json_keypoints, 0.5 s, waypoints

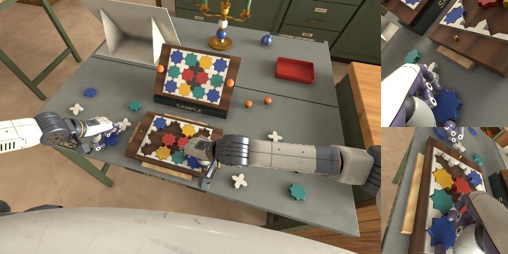R 366 32 23, 0 0 -100, 48 88 0, 26, tips 16 19 107, 16 75 108, 6 45 62, -10 43 56, -22 42 51. L 414 360 3, 0 0 -100, -86 50 0, 31, tips 16 -15 108, 16 -78 108, 6 -43 74, -10 -40 66, -21 -39 60. Head 8 57. Camera 119 10 630, 53 8 -84, 15 -99 0
{"right": {"points": [365.8, 31.9, 143.4, 355.1, 11.9, 23.4, 377.0, 51.9, 23.4], "thumb": [16.4, 19.2, 107.4], "index": [16.2, 74.6, 107.9], "middle": [6.3, 45.1, 62.4], "ring": [-10.4, 42.7, 55.9], "little": [-21.9, 42.2, 51.0]}, "left": {"points": [414.3, 360.1, 123.2, 392.0, 373.0, 3.3, 436.2, 347.2, 3.2], "thumb": [16.0, -14.8, 107.8], "index": [15.7, -78.4, 108.2], "middle": [6.2, -43.4, 74.5], "ring": [-9.8, -40.2, 66.2], "little": [-21.5, -39.2, 59.6]}, "head": [0.148, 1.000]}

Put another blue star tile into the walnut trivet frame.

{"right": {"points": [365.8, 32.0, 144.2, 354.4, 10.7, 24.1, 377.9, 53.6, 24.2], "thumb": [15.4, 17.2, 108.4], "index": [16.2, 77.6, 108.0], "middle": [6.3, 44.6, 62.7], "ring": [-9.7, 41.3, 56.5], "little": [-21.2, 41.4, 51.6]}, "left": {"points": [414.2, 359.9, 123.7, 396.0, 371.2, 3.8, 432.1, 349.6, 3.7], "thumb": [16.8, -22.1, 106.5], "index": [16.4, -70.6, 107.5], "middle": [6.2, -43.4, 74.6], "ring": [-9.9, -40.2, 66.0], "little": [-21.1, -39.2, 59.1]}, "head": [0.145, 1.000]}
